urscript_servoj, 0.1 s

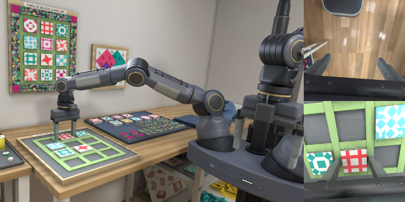R joints 26 61 -49 40 29 74 35, 505 -621 35, 0 0 -100, 100 2 0, 64. L joints -16 15 1 100 -20 72 25, 415 163 229, 0 0 -100, 0 100 0, 110. Torso joints 502. Base. Camera 955 332 421, -70 -69 -19, -71 70 9
servoj([0.4550, 1.0574, -0.8528, 0.6966, 0.5102, 1.2988, 0.6148]) # right
rq_move(107) # right
servoj([-0.2856, 0.2607, 0.0237, 1.7500, -0.3566, 1.2609, 0.4409]) # left
rq_move(0) # left
set_torso([0.502])
set_base([0.000, 0.000, 0.0000])

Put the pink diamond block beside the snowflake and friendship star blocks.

servoj([0.4483, 1.0187, -0.8575, 0.7150, 0.4982, 1.3175, 0.6022]) # right
set_base([0.000, 0.000, 0.0002])
